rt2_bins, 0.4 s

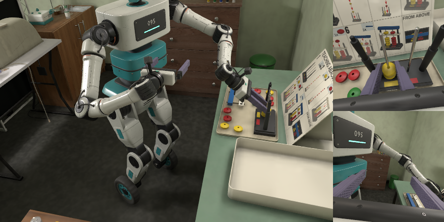R 345 -99 1110, -34 94 -7, 94 35 3, 128. L 679 155 870, 71 32 -63, 41 -91 0, 36. Base. Camera 1070 -919 1645, -56 59 -58, 75 65 -6

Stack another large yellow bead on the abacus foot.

0 128 128 128 128 128 128 0 128 128 125 128 128 128 153 128 128 128
